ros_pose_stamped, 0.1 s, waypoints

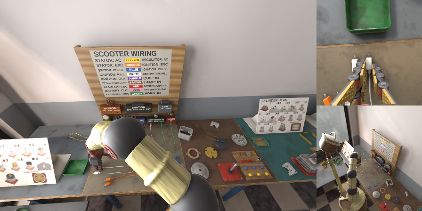R 509 450 23, 4 20 -98, 97 -24 -1, 11. Base. Camera 57 174 863, 73 -21 -65, -27 -96 0
pose: {position: {x: 0.5088, y: 0.4500, z: 0.0231}, orientation: {x: -0.784, y: -0.612, z: -0.078, w: 0.065}}
gripper: {position: 0.0113}
base: {forward: 0.0000, left: 0.0000, turn_left: 0.000}

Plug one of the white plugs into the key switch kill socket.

pose: {position: {x: 0.5074, y: 0.4436, z: 0.0618}, orientation: {x: -0.785, y: -0.611, z: -0.078, w: 0.061}}
gripper: {position: 0.0004}
base: {forward: 0.0003, left: 0.0000, turn_left: -0.001}
